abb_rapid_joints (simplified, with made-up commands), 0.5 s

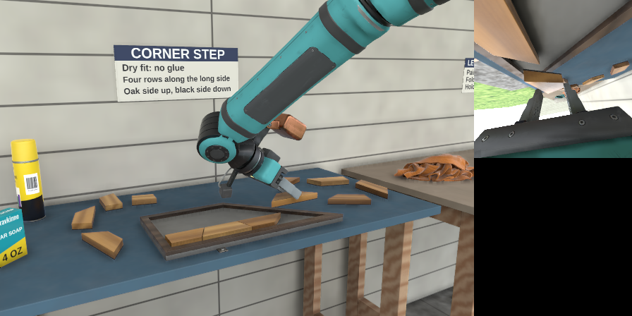R joints -43 2 124 -48 82 131, 519 209 71, 30 -73 -62, 93 38 1, 42. Camera -312 429 325, 97 -12 -20, -12 -99 -1
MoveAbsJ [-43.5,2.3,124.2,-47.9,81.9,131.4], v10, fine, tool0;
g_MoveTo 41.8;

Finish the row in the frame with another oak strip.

MoveAbsJ [-45.0,1.3,126.9,-45.3,83.1,134.4], v80, fine, tool0;
g_MoveTo 29.8;
